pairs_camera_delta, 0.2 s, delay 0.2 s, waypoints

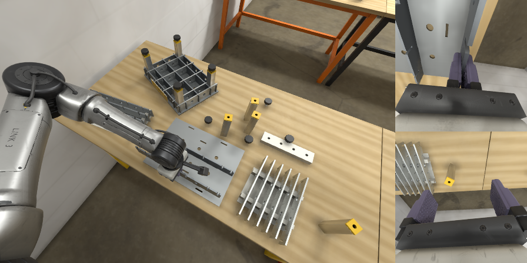R 539 149 367, 0 50 87, 92 34 -19, 94. L -77 137 605, 0 50 87, -49 76 -43, 5. Base. Head 23 60. Camera 702, 0 -50 -87

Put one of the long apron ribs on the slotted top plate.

R: position x=-1 y=+0 z=+1 rotation rx=+0.1 ry=-0.1 rz=+0.0 | L: position x=+8 y=+5 z=-4 rotation rx=-0.2 ry=+0.2 rz=+0.0 grip=-5 | base forward=+0 left=+0 turn_left=-0.1 | head pan=-0.5 tilt=+0.0
